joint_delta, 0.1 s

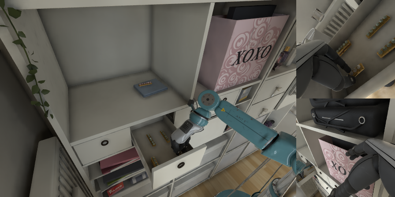R joints 56 47 -24 137 -91 76 -108, 315 -77 1540, -25 69 -68, 93 37 3, 96, tips 15 -12 123, 21 106 124, 4 106 125. L joints -4 12 18 100 -25 -97 70, 275 496 1090, -14 -1 -99, 7 -100 0, 4, tips 15 -32 124, 16 -59 126, 7 -44 65. Torso joints 659. Camera 36 742 1580, 73 -34 -60, -43 -90 0

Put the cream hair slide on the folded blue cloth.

R500500500501500500501500 L493523512571555484420496t500492498i501508498m500500499
